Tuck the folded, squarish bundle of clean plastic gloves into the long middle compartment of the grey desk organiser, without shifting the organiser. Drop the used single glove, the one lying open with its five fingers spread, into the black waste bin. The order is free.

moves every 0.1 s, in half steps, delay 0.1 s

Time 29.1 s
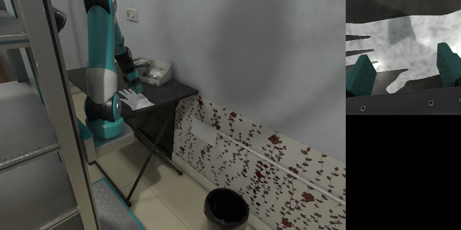C531 R457617502524596517558500418088e442512441

hold
R503516504
R505532507
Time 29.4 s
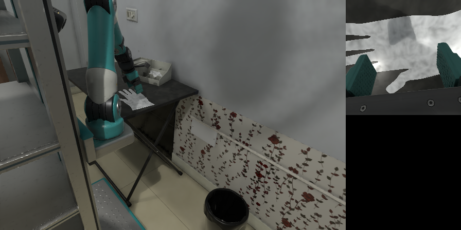C531 R457617502524596517558500418088e442512441

R508540506
R506540505
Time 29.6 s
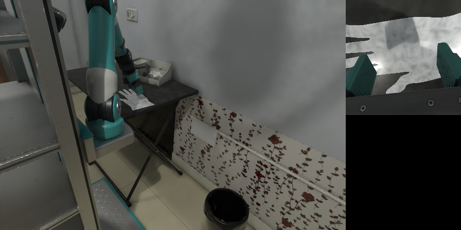C531 R458620503524596517558500418088e442514444

R504536505
R503530504
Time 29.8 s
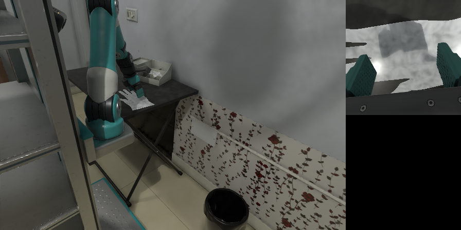C531 R458624504524596517558500418088e442515447

R502520501
R500516500
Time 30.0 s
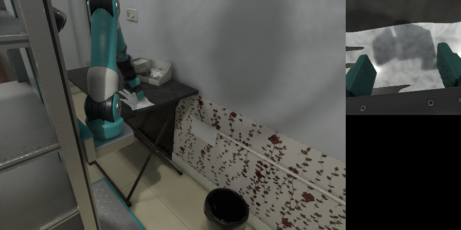C531 R459627504524596517558500418088e442517450

hold
hold
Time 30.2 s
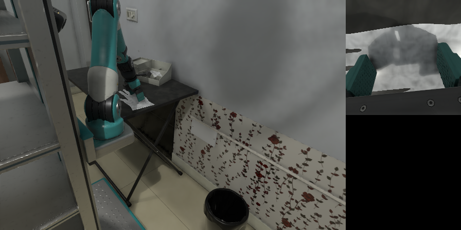C531 R459629504524596517558500418088e442517452

R500504500500500500496
hold
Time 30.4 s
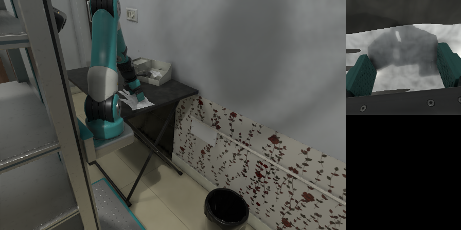C531 R459629504524596517558500418088e442517452

R500504500500500500496
hold
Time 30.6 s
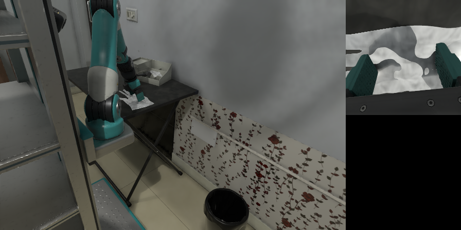C531 R459629504524596517558500418084e442517452

R500504500500500500496
hold
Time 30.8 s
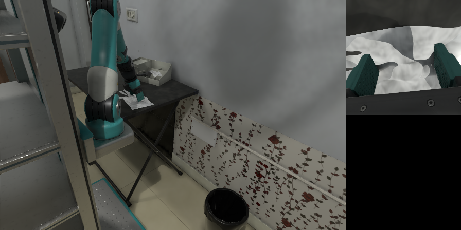C531 R459629504524596517558500418080e442517452

R500504500500500500496
hold
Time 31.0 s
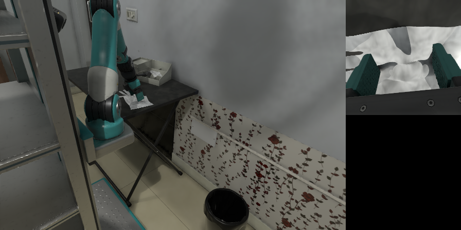C531 R459629504524596517558500418076e442517452

R500504500500500500496
hold
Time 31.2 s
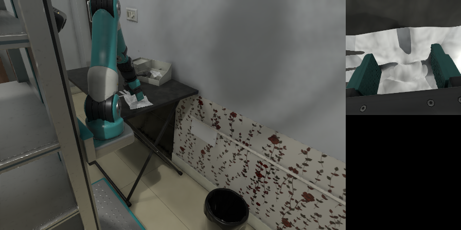C531 R459629504524596517558500418072e442517452

R500504500500500500496
hold
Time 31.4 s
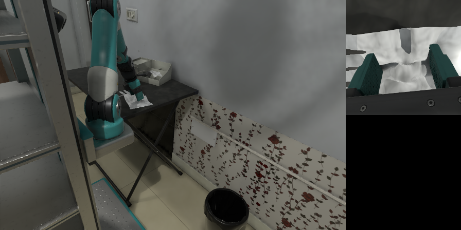C531 R459629504524596517558500418068e442517452

R500504500500500500496
hold
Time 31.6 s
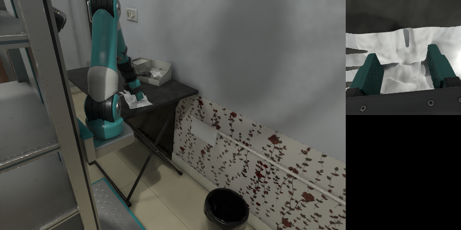C531 R459629504524596517558500418065e442517452

R500504500500500500496
hold
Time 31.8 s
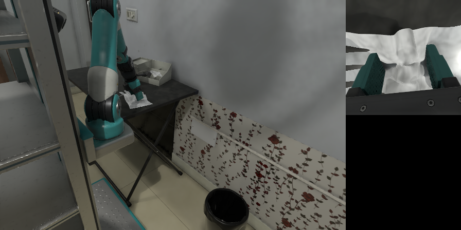C531 R459629504524596517558500418061e442517452

R501504498500500500496
hold
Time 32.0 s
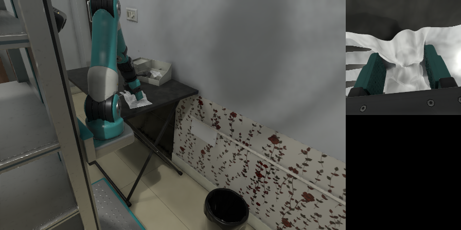C531 R459629504524596517558500418057e442517452

R500504500500500500496
hold
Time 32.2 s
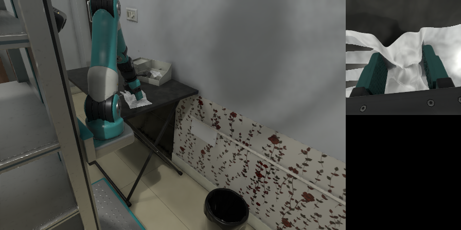C531 R459629504524596517558500418053e442517452

R500504500500500500496
hold
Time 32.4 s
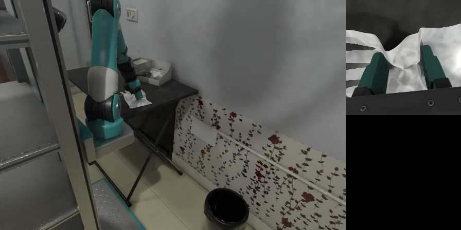C531 R459629504524596517558500418049e442517452

R500504500500500500496
hold
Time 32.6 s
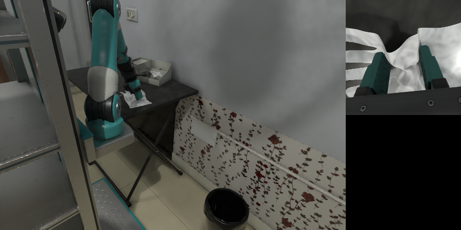C531 R459629504523596517558500418045e442517452

R500504500500500500496
hold
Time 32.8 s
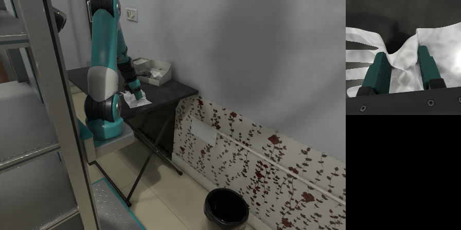C531 R459629504523596517558500418041e443517452

R500504500500500500496
hold
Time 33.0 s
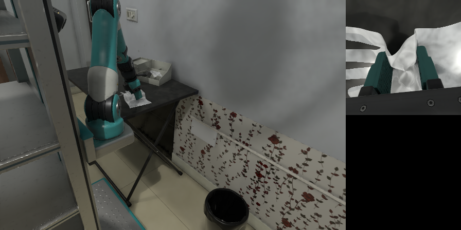C531 R459629504523596517558500418038e443517452

R501504498500500500496
hold
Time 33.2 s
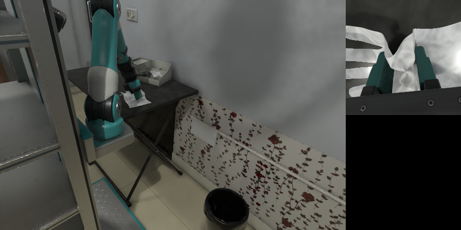C531 R459629504523596517558500418034e443517452

R500504500500500500496
hold
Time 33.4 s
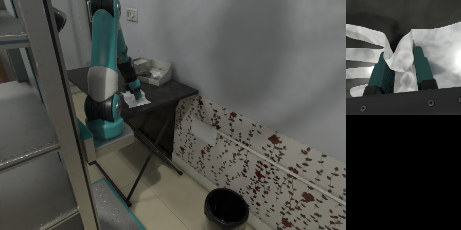C531 R459629504523596517558500418030e443517452

R500504500499500497496
hold
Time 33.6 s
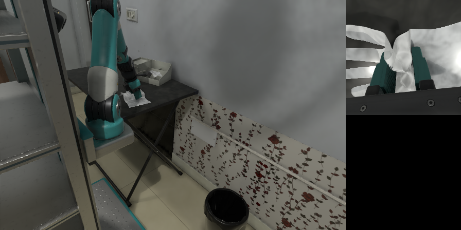C531 R459629504523596517558500418026e443517452

R500504500500500500496
hold
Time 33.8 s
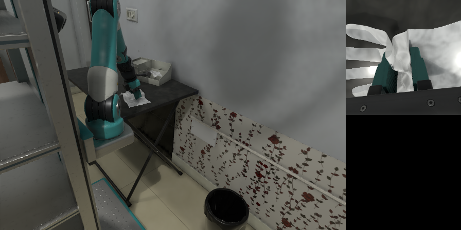C531 R459629504524596517558500418022e442517452

R501504498500500500496
hold
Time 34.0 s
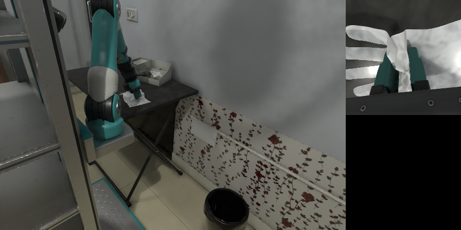C531 R459629504523596517558500418018e442517452

R501504498500500500496
hold
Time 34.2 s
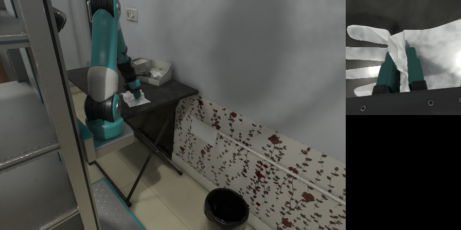C531 R459629504524596517558500418014e442517452

R500504500498500499497
hold
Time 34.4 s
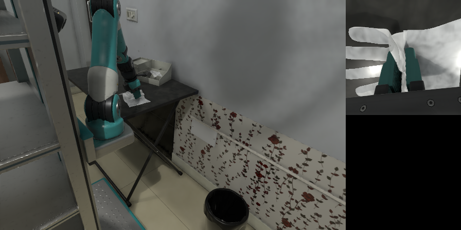C531 R459629504523596517558500418010e443517452

R500504500500500500497
hold
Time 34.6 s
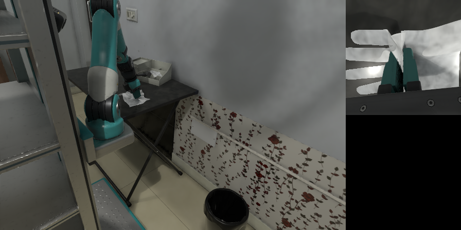C531 R459629504524596516558500418005e442517452

hold
hold
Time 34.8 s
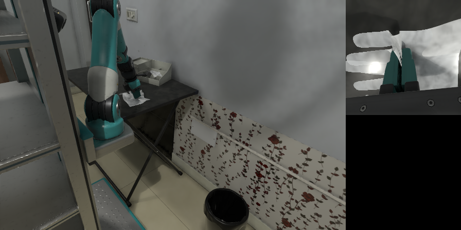C531 R459629504523596517558500418002e443517452

hold
R500504500500500500505
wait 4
R500484500
R500462500
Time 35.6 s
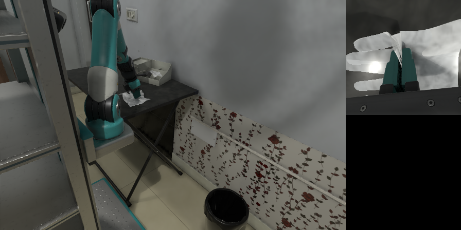C531 R459629504523596517558500418002e443517452

R500432500
R501412498
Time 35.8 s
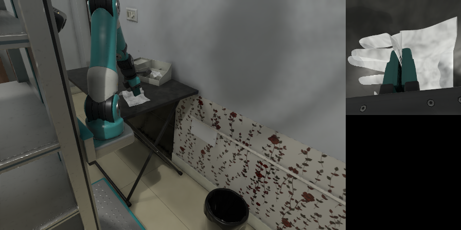C531 R459624504523596517558500418002e443516449

R510400494502500501500
R524404485505498503500
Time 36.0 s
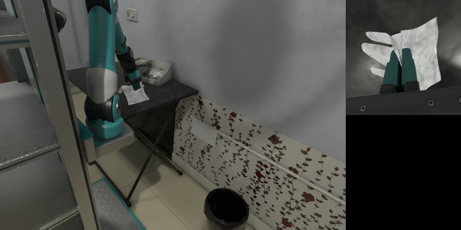C531 R459614504523596517558501418002e443513442

R549422471507498504500
R572442461507498504500
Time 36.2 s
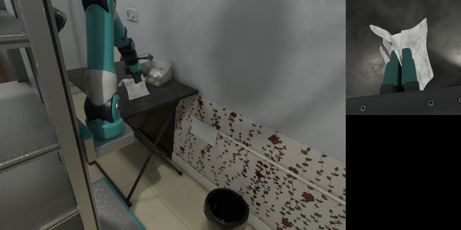C531 R462604502522596520559504419002e443510433

R589460451508500502500
R595472448
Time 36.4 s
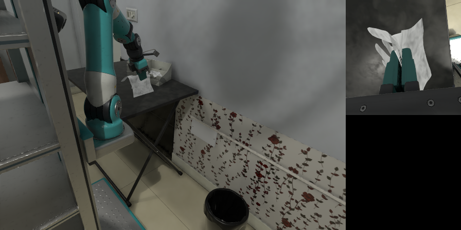C531 R470599497520595523559506420002e445508425

R597486444502502496500
R598498445501504494500
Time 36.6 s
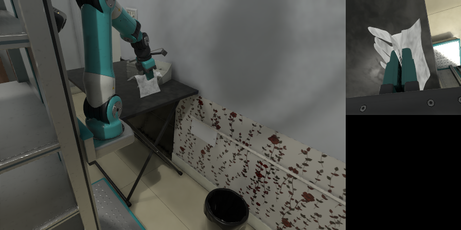C531 R480596492520595524559508419002e445507419

R598514445499504493500
R594528450498504495500
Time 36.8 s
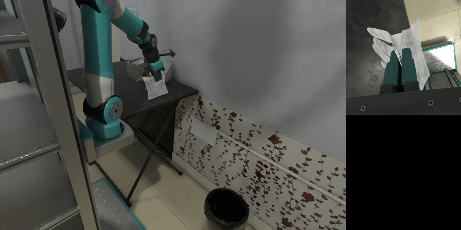C531 R490596486523594524558507419002e446507417

R594542450496504495500
R588550453495504497500
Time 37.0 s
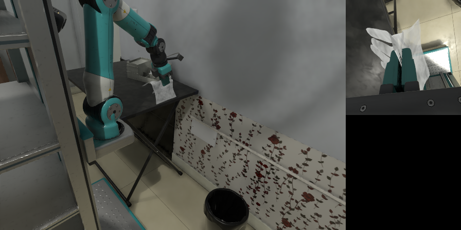C531 R500600481524594523557506418002e448507418

R584560456495504497500
R581566457496504498500
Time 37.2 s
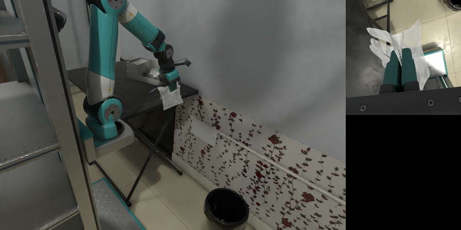C531 R509605476525594521556503417002e452508421

R578570459496504498500
R577572461496502498500
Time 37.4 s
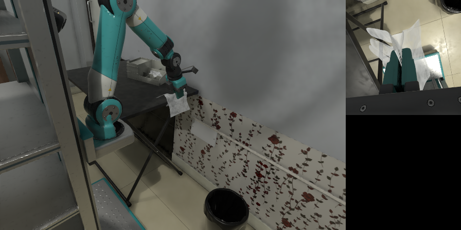C531 R517612471526595520555502416002e459510425

R574574462496502498500
R573576464496502498500
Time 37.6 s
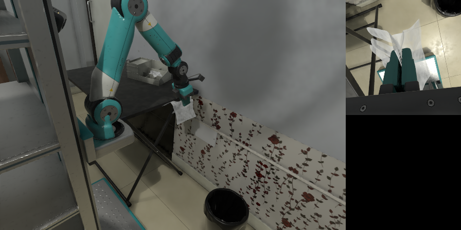C531 R525620467526595518554501416002e468512428

R570576465495502497500
R572578465
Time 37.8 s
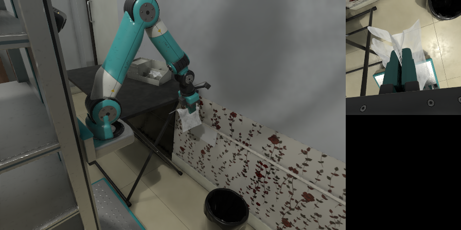C531 R533628463527595517554500416002e477516431

R570578465496502498500
R571582463496502498500
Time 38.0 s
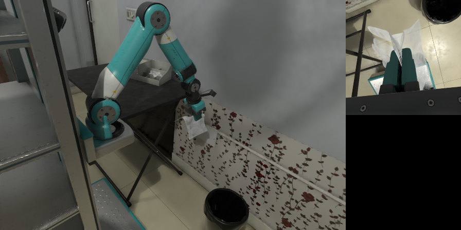C531 R540636459527595515553498416002e486521432

R570580465
R568578465499502497500
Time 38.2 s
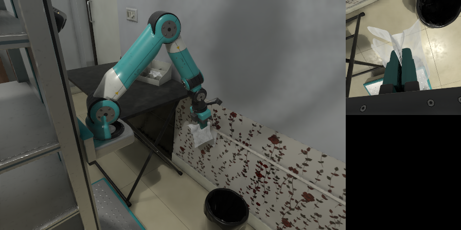C531 R548644455528595514553497415002e495528433

R569580464
R569582464496502498500
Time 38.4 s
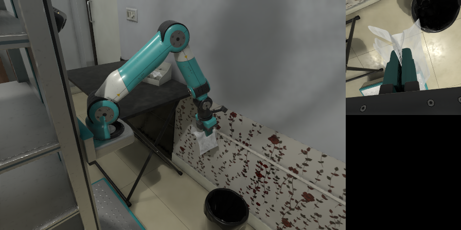C531 R555652451529595514552496415002e503535432

R568582465
R565582466
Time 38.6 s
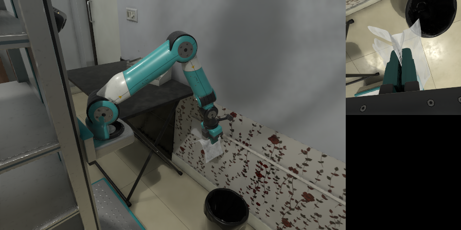C531 R562661447529595512552495415002e510543431

R566584464
R565586466501500498500
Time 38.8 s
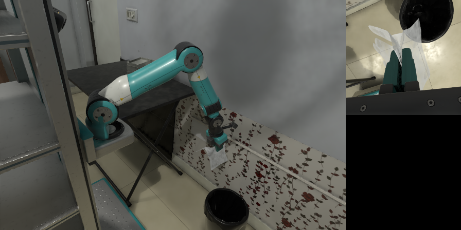C531 R569669444529595512552495415002e517551429

R562584467
R562586467503500499500
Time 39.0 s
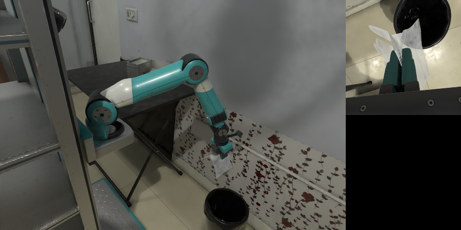C531 R575678440529595512552495415002e522560426

R559588470
R555590472505500498500
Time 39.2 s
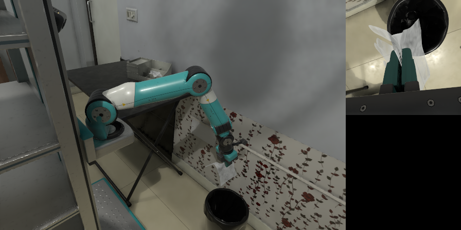C531 R582687436529595513552496415002e526571423

R547594475505498498500
R541598478507498499500
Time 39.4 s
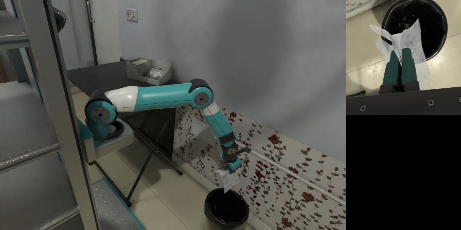C531 R587697433529594515552497415002e529582420

R527596487
R513584496503498499500
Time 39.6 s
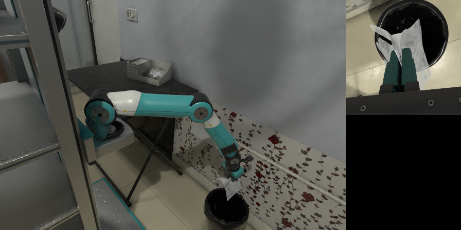C531 R591707431529594517553499415002e530595417

R504568500
R502544501
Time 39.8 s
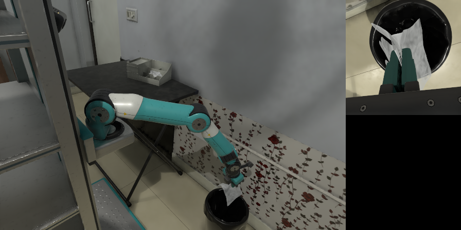C531 R592716431529594518553500415002e530606416

R499522502
hold
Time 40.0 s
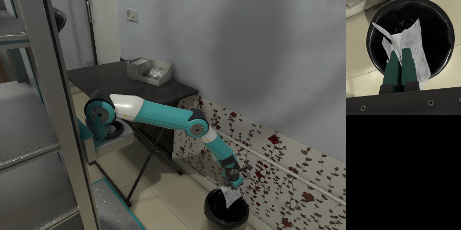C531 R592720431529594518553500415002e529612416

hold
hold
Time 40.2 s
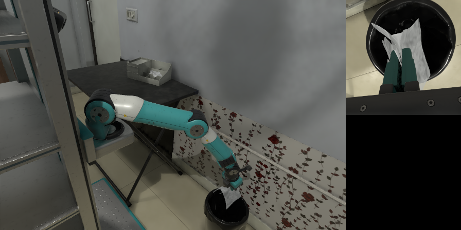C531 R592720431529594518553500415002e529613416

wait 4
R500508500e500508500
R500520500e500522500
